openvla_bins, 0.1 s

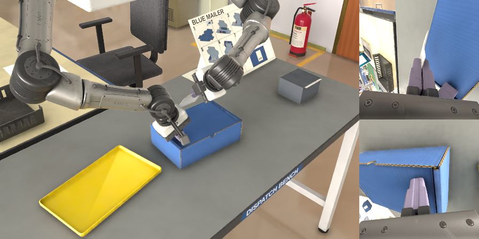R 3 54 1196, 35 59 72, -73 66 -19, 0. L 56 -86 1208, -40 25 88, 43 90 -6, 0. Base. Camera 1648, -2 -81 -58

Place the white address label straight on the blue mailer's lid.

128 128 128 128 128 128 0 128 128 128 128 128 128 1 128 128 128
